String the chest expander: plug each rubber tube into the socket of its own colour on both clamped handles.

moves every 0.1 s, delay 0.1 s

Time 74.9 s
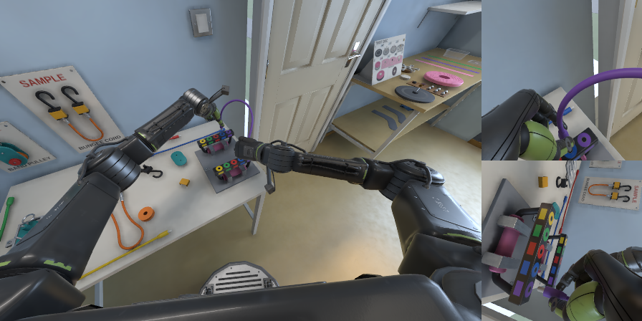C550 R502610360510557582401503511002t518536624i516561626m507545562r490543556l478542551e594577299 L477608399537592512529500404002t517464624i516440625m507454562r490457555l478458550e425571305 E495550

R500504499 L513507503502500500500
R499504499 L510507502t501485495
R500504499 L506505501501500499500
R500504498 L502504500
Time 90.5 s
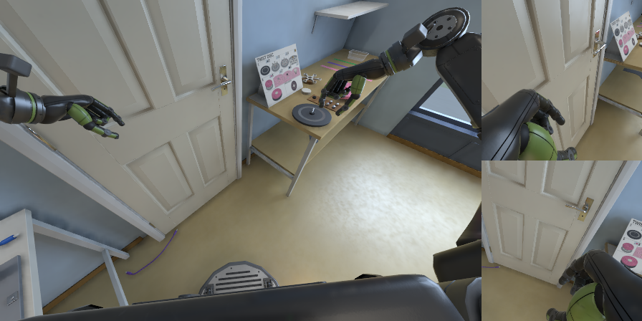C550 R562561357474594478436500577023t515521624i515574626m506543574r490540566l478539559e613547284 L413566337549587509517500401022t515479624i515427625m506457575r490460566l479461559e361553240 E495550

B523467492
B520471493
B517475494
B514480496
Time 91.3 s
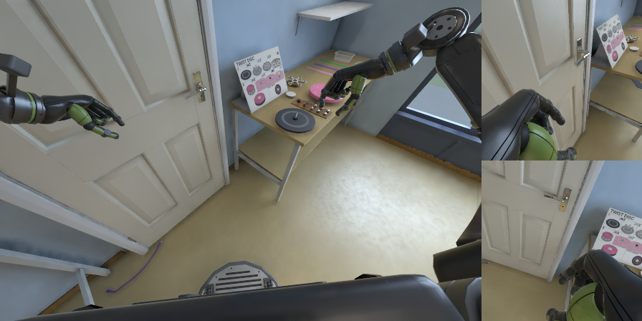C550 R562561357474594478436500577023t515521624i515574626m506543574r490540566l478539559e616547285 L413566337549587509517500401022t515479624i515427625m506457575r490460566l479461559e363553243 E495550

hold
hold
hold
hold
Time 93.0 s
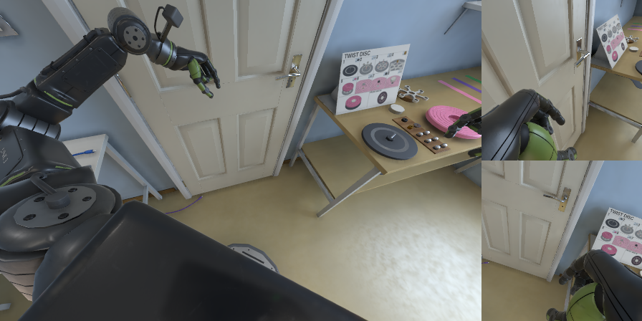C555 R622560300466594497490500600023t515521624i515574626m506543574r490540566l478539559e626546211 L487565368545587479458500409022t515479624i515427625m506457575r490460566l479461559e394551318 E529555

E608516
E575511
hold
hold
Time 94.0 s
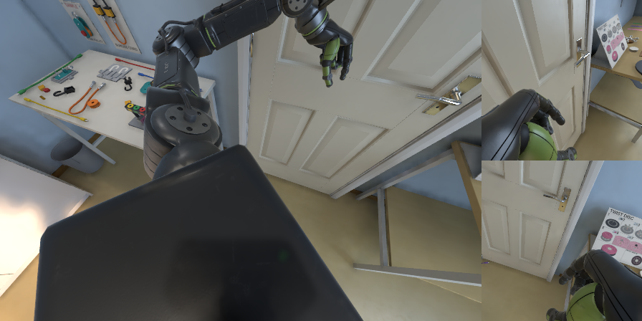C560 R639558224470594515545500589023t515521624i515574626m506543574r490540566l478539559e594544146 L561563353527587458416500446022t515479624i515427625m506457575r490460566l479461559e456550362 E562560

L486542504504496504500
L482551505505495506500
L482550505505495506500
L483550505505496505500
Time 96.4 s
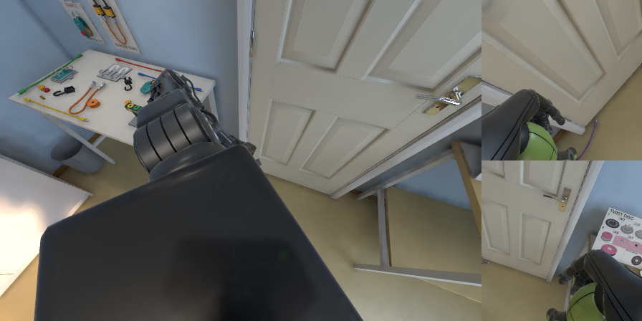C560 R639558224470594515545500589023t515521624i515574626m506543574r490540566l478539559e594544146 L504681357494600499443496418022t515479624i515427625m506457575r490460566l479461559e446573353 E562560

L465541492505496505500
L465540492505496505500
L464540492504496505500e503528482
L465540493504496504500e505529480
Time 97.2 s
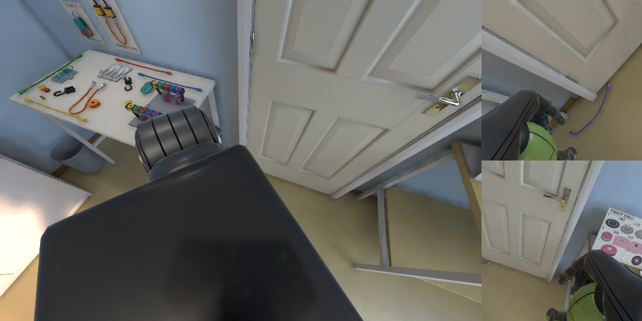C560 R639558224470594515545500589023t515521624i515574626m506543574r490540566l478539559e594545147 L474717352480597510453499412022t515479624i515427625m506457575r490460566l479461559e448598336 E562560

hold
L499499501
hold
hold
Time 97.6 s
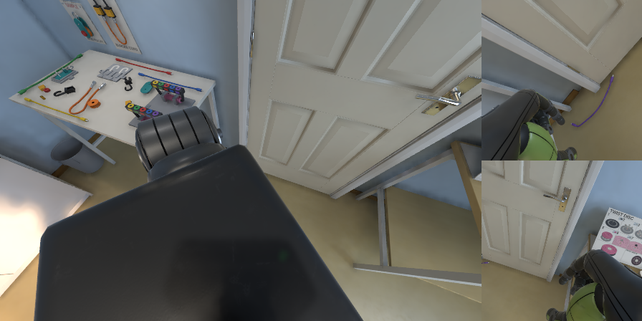C560 R639558224470594515545500589023t515521624i515574626m506543574r490540566l478539559e594544147 L469723350477597512455500411022t515479624i515427625m506457575r490460566l479461559e449603331 E562560

hold
L500500501
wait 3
R499500500 L500500500
R499502500e500503500 L500502500e501503502
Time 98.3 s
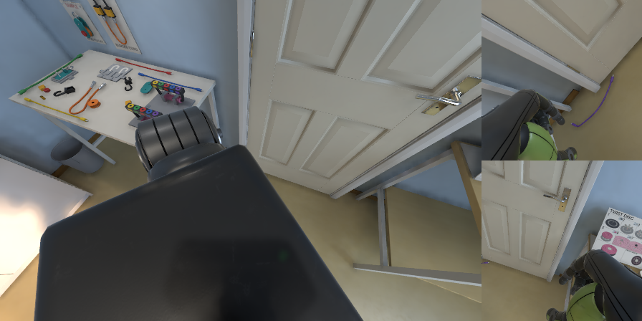C560 R639558224470594515545500589023t515521624i515574626m506543574r490540566l478539559e594545147 L469723351477597512455500411022t515479624i515427625m506457575r490460566l479461559e449603331 E562560

R500506500e500507500 L500506500e501506502
R500509500e500511501 L500509500e500510501
R499512500e500513500 L500512500e500513501
R499515500e500516500 L499515499e500516501
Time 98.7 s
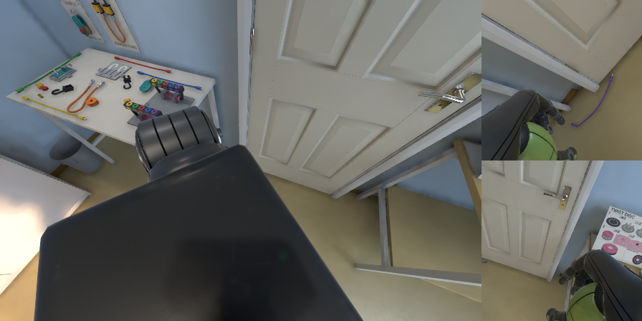C560 R639558224470594515546500589023t515521624i515574626m506543574r490540566l478539559e594544147 L469723351477597512455500411022t515479624i515427625m506457575r490460566l479461559e449603332 E562560

R499518499e500520500 L499518500e500519500
R499521499e500521500 L500521500e501522498
R500524500e499522499 L500525500e502524496
R500523500e500522499 L500525500e502524497
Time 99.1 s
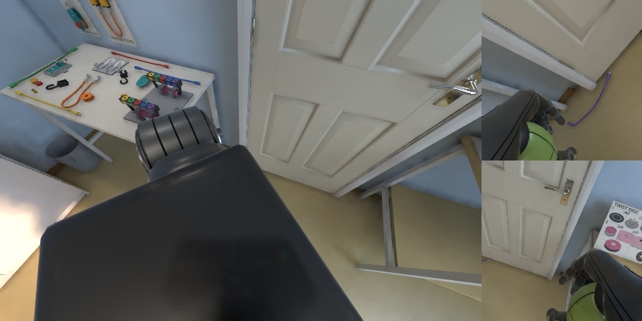C560 R639560224470594515546500589023t515521624i515574626m506543574r490540566l478539559e594545146 L469724351477597512455500411022t515479624i515427625m506457575r490460566l479461559e450604331 E562560

R499522500e500522500 L500522500e501522499
R499519500e500520500 L500519501e500520501
R500520500e500520500 L500520500e500521500
R500520500e500521500 L500520500e500521500
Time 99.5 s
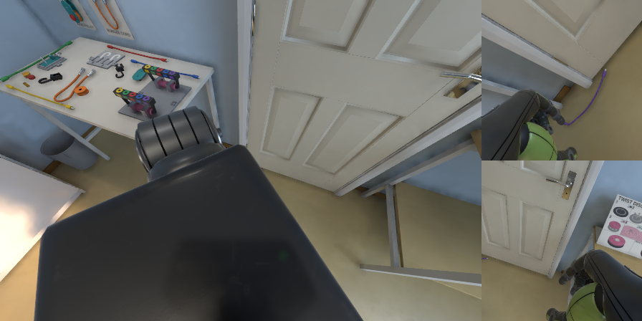C560 R639560224470594515545500589023t515521624i515574626m506543574r490540566l478539559e594545146 L469724351477597512455500411022t515479624i515427625m506457575r490460566l479461559e450605330 E562560

R500521500e500521500 L499521500e500521499
R500519500e500520500 L499519500e499520500
R500518500e500520500 L500518500e499519501
R499519500e500520500 L500519500e500520501
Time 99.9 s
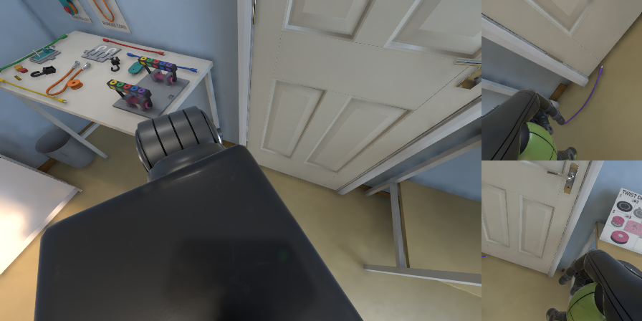C560 R639560224470594515546500589023t515521624i515574626m506543574r490540566l478539559e594544146 L469724351477597512455500411022t515479624i515427625m506457575r490460566l479461559e450604330 E562560

R499519500e500520500 L500520501e500520501
R500520500e500521500 L500521500e500521500
R500520500e500522500 L500520500e500521500
R500520500e500520500 L500519500e500520500
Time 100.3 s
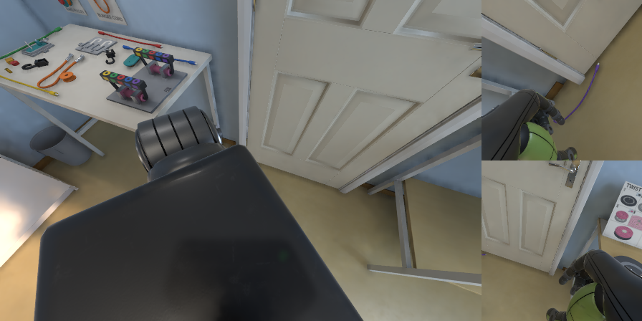C560 R639560224470594515546500589023t515521624i515574626m506543574r490540566l478539559e594545146 L469724351477597512455500411022t515479624i515427625m506457575r490460566l479461559e450605330 E562560

R500519500e500519500 L500519500e500519500
R500519500e500520500 L500519500e500520500
R500519500e500520500 L500519500e500520500
R500519501e500520500 L500519500e500520500
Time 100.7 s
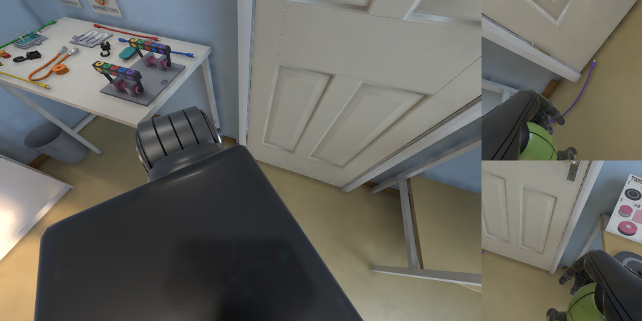C560 R639560224470594515546500589023t515521624i515574626m506543574r490540566l478539559e594545146 L469724351477597512455500411022t515479624i515427625m506457575r490460566l479461559e450605330 E562560

R500519501e500520500 L500520500e500520500
R500519500e500520500 L500519500e499520501
R500521500e500521500 L500521500e500521500
R500521500e500521500 L500521500e500521500
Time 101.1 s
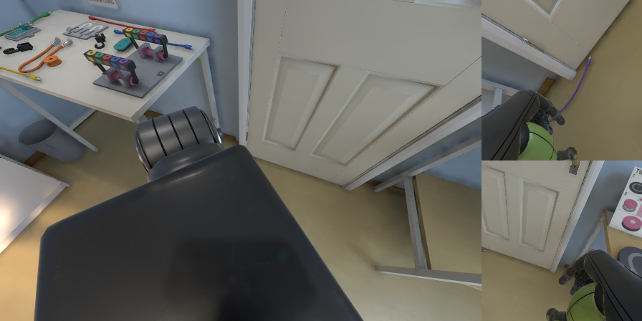C560 R639560224470594515545500589023t515521624i515574626m506543574r490540566l478539559e594544146 L469724351477597512455500411022t515479624i515427625m506457575r490460566l479461559e450603331 E562560

R500522500e500521500 L500521500e500522499
R500520500e500521500 L500520501e500520500
R501519500e500520501 L500519500e500520501
R501520501e500521501 L501520500e500520501
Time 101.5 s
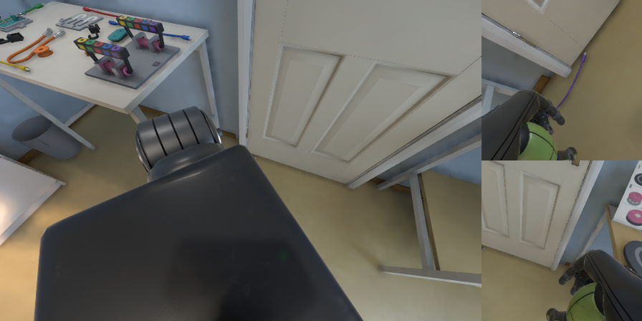C560 R639560224470594515546500589023t515521624i515574626m506543574r490540566l478539559e594544146 L469724351477597512455500411022t515479624i515427625m506457575r490460566l479461559e450604330 E562560

R500521501e500521500 L500521500e500521500
R500521500e500522500 L500521500e500522499
R500520500e500521500 L500521500e500521499
R500520500e500520500 L500520500e500521500
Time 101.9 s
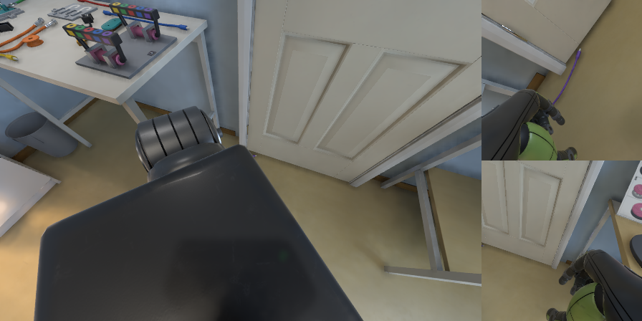C560 R639560224470594515546500589023t515521624i515574626m506543574r490540566l478539559e595545146 L469724351477597512455500411022t515479624i515427625m506457575r490460566l479461559e450605330 E562560

R500520501e500520500 L500519500e499520501
R500520500e500521500 L500520500e500520501
R500520500e500521500 L500520500e500521501
R501520500e500521500 L500520500e500521500
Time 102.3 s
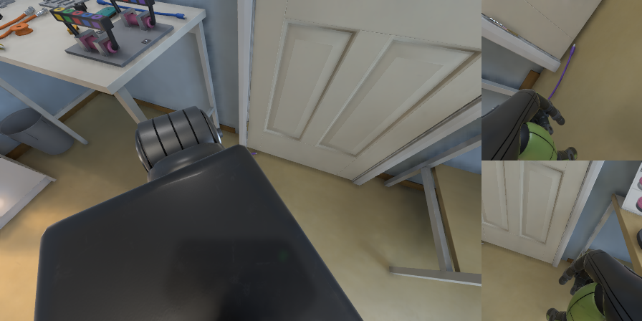C560 R639560224470594515545500589023t515521624i515574626m506543574r490540566l478539559e595544146 L469724351477597512455500411022t515479624i515427625m506457575r490460566l479461559e450603331 E562560

R501520500e500520500 L500520501e500520500
R500520501e500520500 L500520500e500520500
R500519501e500520500 L500519500e499520501
R500518500e501520501 L500518500e498519502
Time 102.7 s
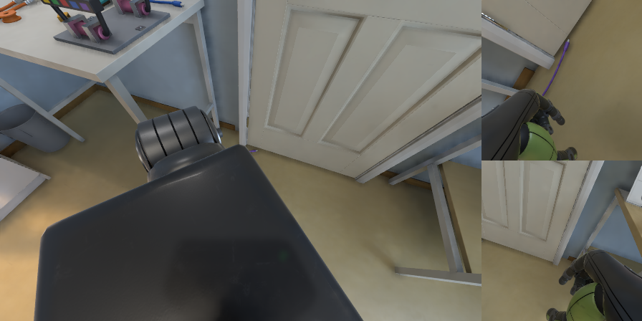C560 R639560224470594515545500589023t515521624i515574626m506543574r490540566l478539559e595544146 L469724351477597512455500411022t515479624i515427625m506457575r490460566l479461559e450603331 E562560

R501515500e501519502 L500515500e497516504
R501512500e501515501 L500511500e498512503
R500508501e500510500 L500508500e500509501
R500505501 L500505500e501506500
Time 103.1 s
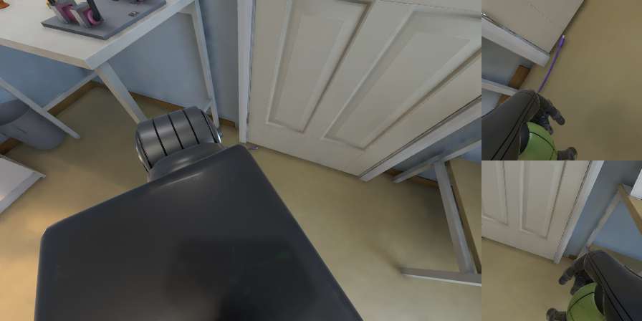C560 R639558224470594515545500589023t515521624i515574626m506543574r490540566l478539559e595545147 L469722351477597512455500411022t515479624i515427625m506457575r490460566l479461559e449603332 E562560

hold
hold
hold
B501503500
B505510501
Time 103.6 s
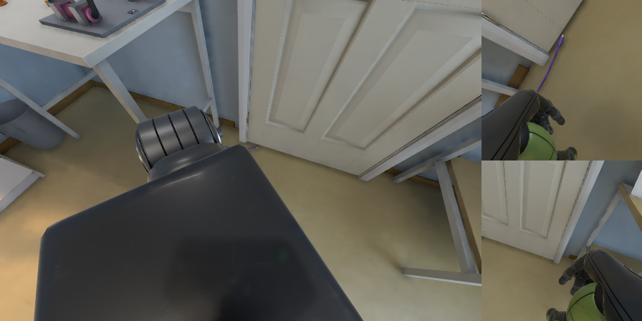C560 R639558224470594515545500589023t515521624i515574626m506543574r490540566l478539559e595545147 L469722351477597512455500411022t515479624i515427625m506457575r490460566l479461559e449603332 E562560

B511521502
B516531502
B521540503
B525547503
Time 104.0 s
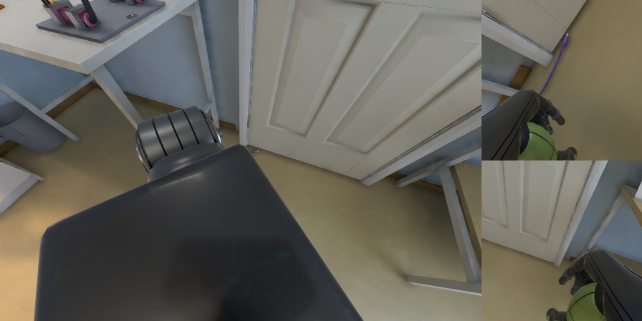C560 R639558225470594516545500589023t515521624i515574626m506543574r490540566l478539559e595545150 L469722351477597512455500411022t515479624i515427625m506457575r490460566l479461559e449603335 E562560

B528553504
B529557504
B530559504
B531559504
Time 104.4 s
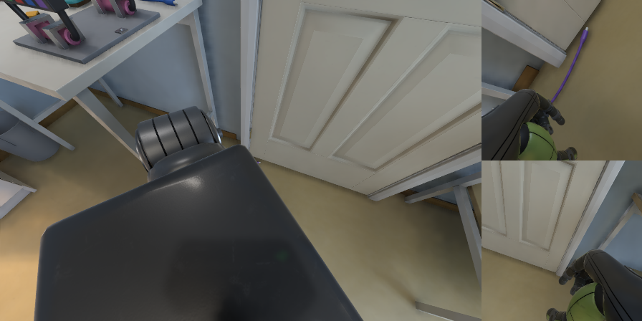C560 R639558225470594515545500589023t515521624i515574626m506543574r490540566l478539559e595545151 L469722351477597512455500411022t515479624i515427625m506457575r490460566l479461559e449603336 E562560

L500500500 B530557504
B528554504
B525549504
B522542503
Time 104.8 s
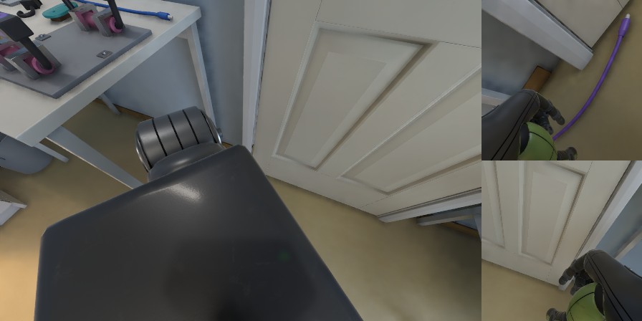C560 R639558224470594515545500589023t515521624i515574626m506543574r490540566l478539559e595545146 L469723350477597511455500411022t515479624i515427625m506457575r490460566l479461559e449603331 E562560

B517533502
B512524502
B507514501
hold
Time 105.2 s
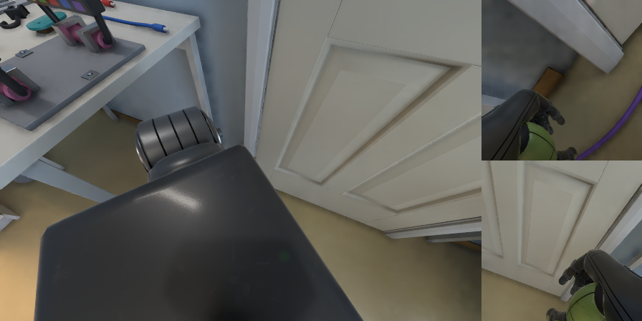C560 R639558224470594515545500589023t515521624i515574626m506543574r490540566l478539559e595545147 L469723350477597511455500411022t515479624i515427625m506457575r490460566l479461559e449603332 E562560

hold
hold
hold
hold
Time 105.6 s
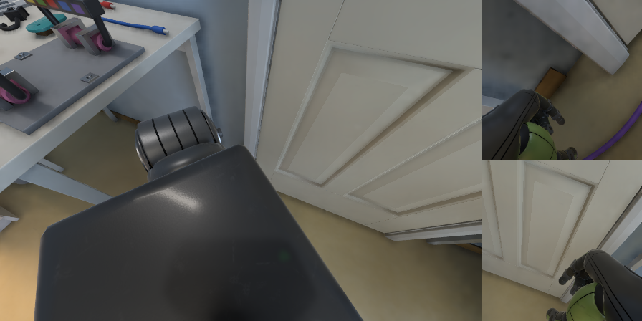C560 R639558224470594515546500589023t515521624i515574626m506543574r490540566l478539559e595545147 L469722351477597512455500411022t515479624i515427625m506457575r490460566l479461559e449603332 E562560

L490505499501501500500i500501500
L479509498502503499500t501491498i501510498m500500498r500500499l500500499
L475511497502504499500t500496500i500504500m499500500r499500500l501500500
L477511498503503499500t501490498i501510498m500500499r500500499l500500499
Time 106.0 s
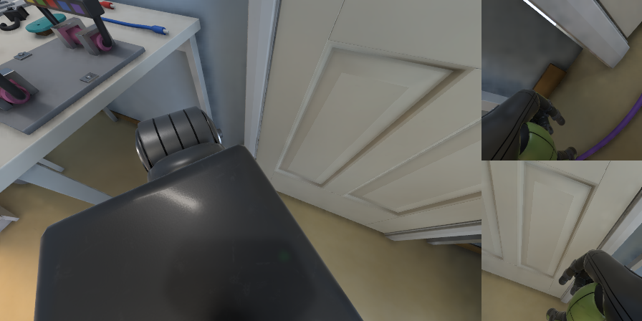C560 R639558224470594515545500589023t515521624i515574626m506543574r490540566l478539559e595545147 L464725350478597514452502412015t516474623i516433625m506457574r490460566l479461559e448606328 E562560

L482512499502502499500t499501501i499498501m500500501r500500501l500500501
L486512500t500491498i501510497m500500499r500500499l500500499
L490512502t499504501i499496501m500500501r500500501l500500501
L493511502
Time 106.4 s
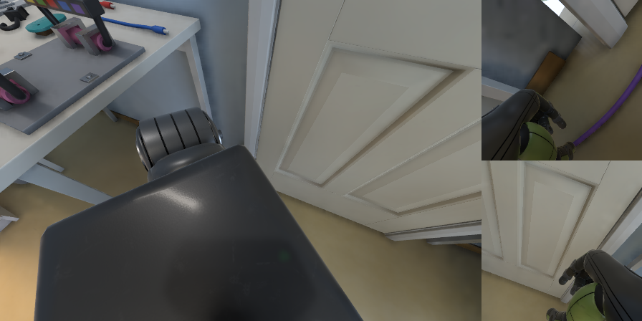C560 R639558224470594515545500589023t515521624i515574626m506543574r490540566l478539559e595545147 L457730350480597517450505414006t515469623i516439624m506457573r490460566l479461559e450611321 E562560

L497506501501500500500
hold
hold
hold
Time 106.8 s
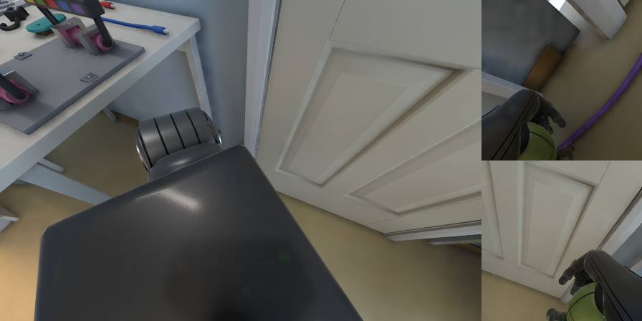C560 R639558224470594515545500589023t515521624i515574626m506543574r490540566l478539559e595545147 L456733351480596517450505414015t515474624i515432625m506457575r490460567l478461560e452613318 E562560

L499503501t500497500i500503500r500500499
L499507500t502486497i502514496m500500498r500499498l501500498
L500509499t501495499i501505499m500500499r500500499l501500500
L500508499t501485496i502514496m500500498r500500498l500500498
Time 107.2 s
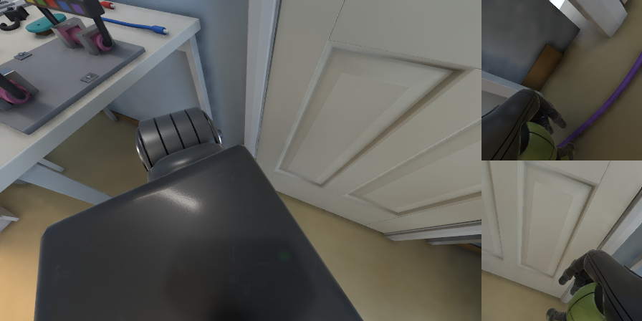C560 R639558224470594515545500589023t515521624i515574626m506543574r490540566l478539559e595545147 L455734351480596517450505414008t515470624i516437625m506457574r490460566l479461559e454615315 E562560

Lt500499500i500500501m500500501r500500501l500500501
L500501500t501487496i502512496m500500498r500499498l500500498
Lt499510503i498490503m500500501r500500501l500500501
Lt499512503i497488503r500500501
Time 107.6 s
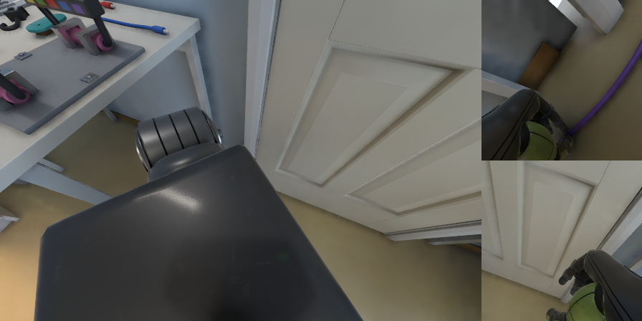C560 R639558224470594515545500589023t515521624i515574626m506543574r490540566l478539559e595545147 L455736351480596518450505414000t516462622i517445623m506457572r490459564l479461558e458618309 E562560

Lt499508503i498493502
L499501499499500501500t499500501i500506499r500500499
Lt500495499i502512497m500500497r500500497l501500497
Lt500493498i502512496
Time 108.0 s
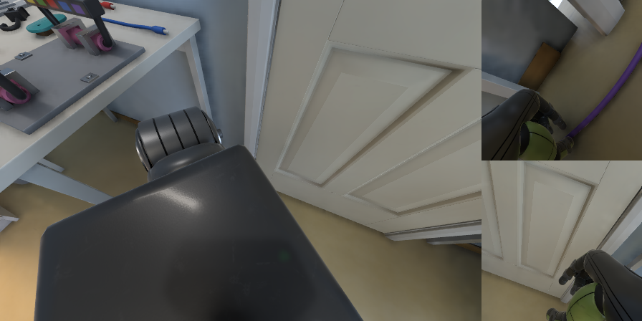C560 R639558224470594516545500589023t515521624i515574626m506543574r490540566l478539559e595545147 L455736351480596517450505414000t516463623i516440625m507457574r490460565l478461559e457618311 E562560

Lm500500497r500500497
L500501500i501506498m500500497r500500497l501499498
Lm500500497l501499498
Lm500500497r500500497l500500498
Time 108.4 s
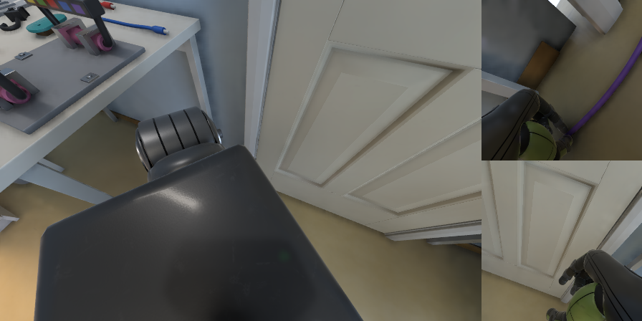C560 R639558224470594516545500589023t515521624i515574626m506543574r490540566l478539559e595545147 L455736351480596517450504414000t516461622i516444624m507456569r490460561l479460556e458618310 E562560

Lm500500497l500500498
L500498500m500500497r500499497l500500498
L500495500m500500497l500499498
L501492501t500496499i501505498m500500497l500499498
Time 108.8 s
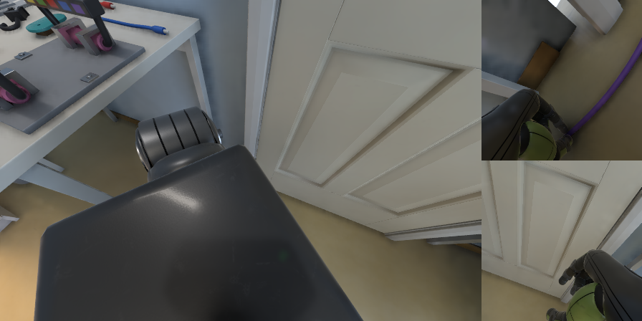C560 R639558224470594515545500589023t515521624i515574626m506543574r490540566l478539559e595545147 L455735351480596517450504414000t516461622i516444624m507456565r491459558l479460553e455616313 E562560

L502491500t500500501i500502500m500499498r499499499
L504490499t500501501i500501500m500499500r499499500l500499500
L506489498m500500502r500499501l500500501
L508488498t500499500i500501500r500500502l500500502
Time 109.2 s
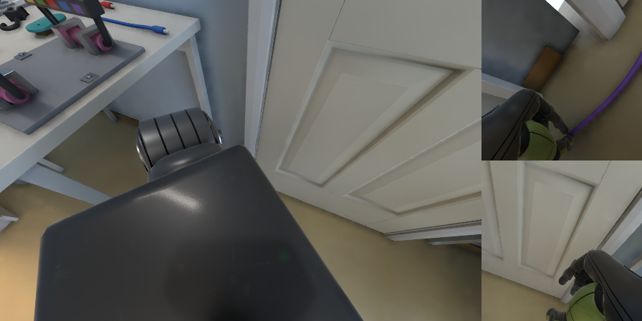C560 R639558224470594515545500589023t515521624i515574626m506543574r490540566l478539559e595545147 L457731350479596517450505413000t516462623i516445624m507455564r490458557l478459552e450611320 E562560

L508489497t500497499i500502499
L504493498t499499501i500500501m499501509r500502508l501502507
L501498499i500500501
Lt500500501
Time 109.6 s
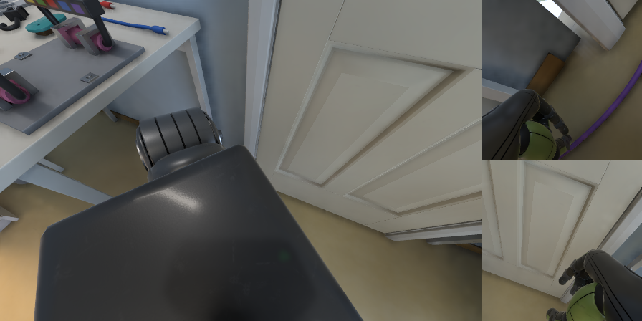C560 R639558224470594515545500589023t515521624i515574626m506543574r490540566l478539559e595545147 L459728349479596517450505413000t515461624i516445625m506457572r490460564l479461558e448608323 E562560

Lt500497501i500503501
Lt500496500i500503500
Lt500499500
Lt500494498i501507498m500500499r500500499l500500499
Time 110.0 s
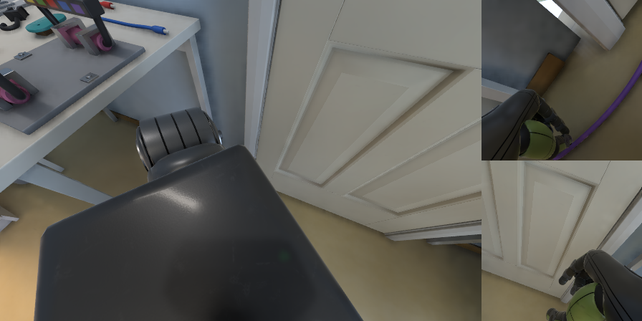C560 R639558224470594515545500589023t515521624i515574626m506543574r490540566l478539559e595545147 L459729349479596517450505413000t515459625i516447626m506457574r490460566l479461560e448609323 E562560

Lt500495498i501506498m500500497r500500498l500500498
Lt500494498i501507498r500500497l500500497
Lt501495499i501505499m500500497r500500497
R500502500 L500502500m500500497r500499498l500499498
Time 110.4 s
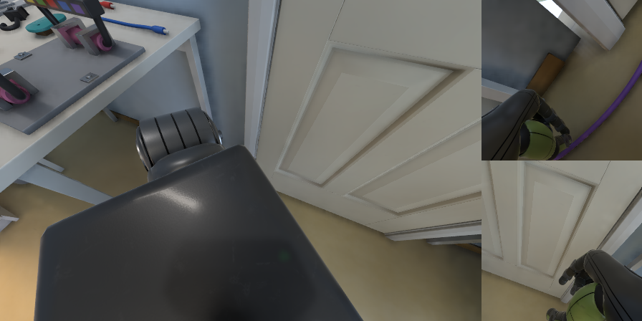C560 R639558224470594515545500589023t515521624i515574626m506543574r490540566l478539559e595545147 L459729349479596517450505413000t515459624i516448626m506457571r490460563l479461557e448609323 E562560

R500506500e500506500 L500506500r500499498e500506500
R501508501e500509501 L500508500t500495498l500499499e499508502
R500498500e500498500 L500498500e500498500
hold
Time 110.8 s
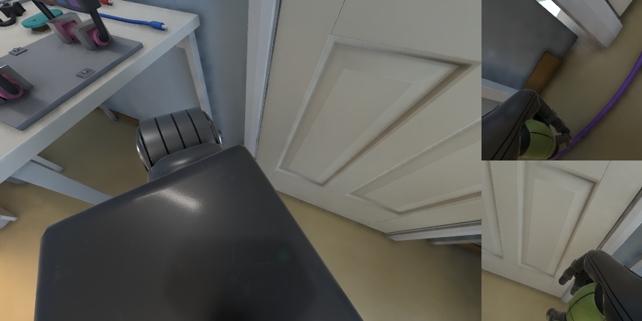C560 R639558224470594515545500589023t515521624i515574626m506543574r490540566l478539559e595544147 L459728349479596517450504413000t515459624i517448626m506457569r490459561l478460555e448608323 E562560

hold
R501503501
hold
Lt501496498
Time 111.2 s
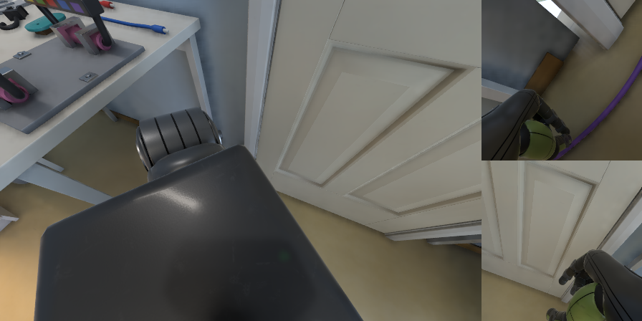C560 R639559224470594515545500589023t515521624i515574626m506543574r490540566l478539559e595545147 L459729349480596517450505413000t515459624i517448626m506457569r490459561l478460555e448609323 E562560

L497502502t500500499i500500499m500500501
L495504503t500509500i499491500m500500503r500500502l501501502
L494505503t500515500i499483500m500500505l501502503
L494506503t500515500i499484500r500500502
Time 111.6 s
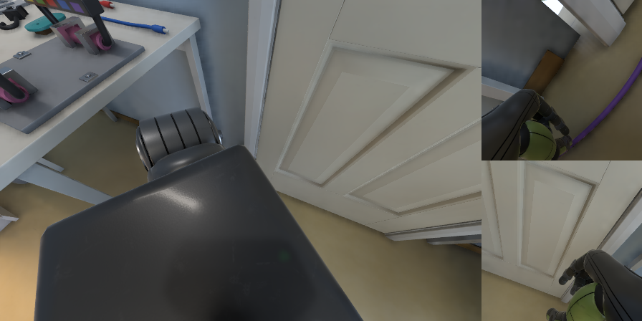C560 R639558224470594515545500589023t515521624i515574626m506543574r490540566l478539559e595545147 L458730350480596517450505413000t515464624i516444625m506457571r490459562l479461557e449610322 E562560

Lt500509500i499490500r500500502l500500502
Lr500500502
Li499499500r500500502
Ll500500501
L500501500
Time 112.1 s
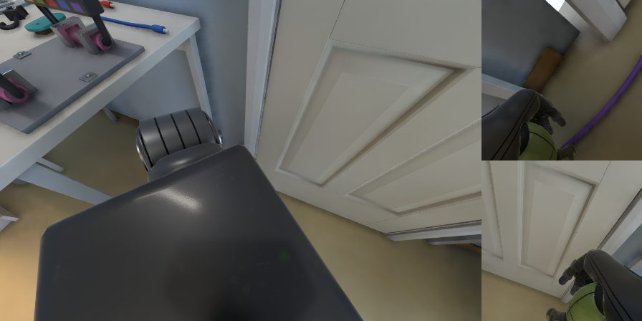C560 R639558224470594515545500589023t515521624i515574626m506543574r490540566l478539559e595545147 L456732351480596517450505413017t515476624i515431626m506457574r490459565l479461559e450611320 E562560

L500502500t500499500
L500503500
L500503500
L500505499
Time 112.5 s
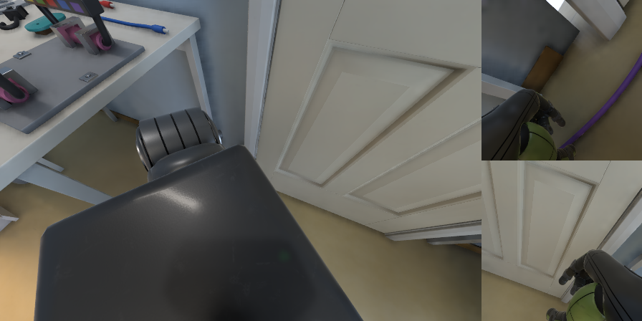C560 R639558224470594515545500589023t515521624i515574626m506543574r490540566l478539559e595545147 L456732351480596517450505413017t515475624i515431626m506457574r490459566l478461560e451612318 E562560

L500506500
L499506500
L499505500
hold
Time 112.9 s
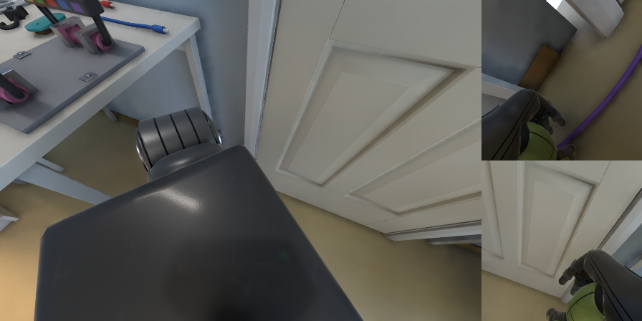C560 R639558224470594515545500589023t515521624i515574626m506543574r490540566l478539559e595545147 L456735351480596517450505414016t515475624i515431626m506457574r490459566l478461560e455616313 E562560

L500501500
hold
hold
L499501499t501497501i500504500
hold
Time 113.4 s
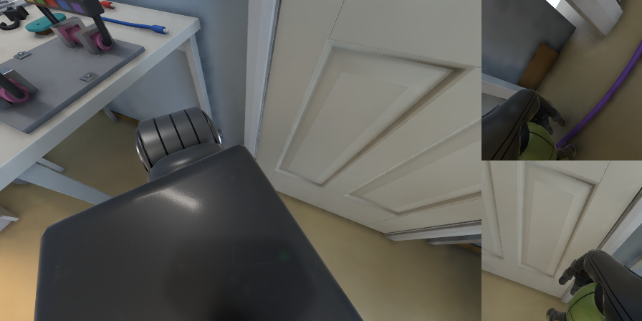C560 R639559224470594516545500589023t515521624i515574626m506543574r490540566l478539559e595545147 L456736351479596517450504414016t514475624i515431626m506457574r490459566l478461560e455616313 E562560

Lt501497500i500505500
L499502499501500499500t500495500i500505500
Li500505500
Lt501496500i501505500
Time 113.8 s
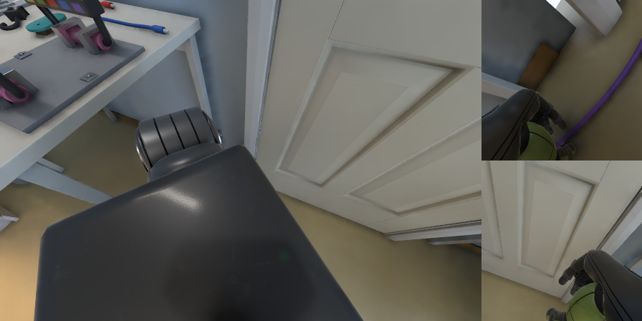C560 R639559225470594516546500589023t515521624i515574626m506543574r490540566l478539559e595545147 L456736351480597516450504413011t514473624i515437626m506457574r490459566l478461560e455616314 E562560

Lt501495500i500505500
Li500505500
Li500505500
Lt502494500i501506500
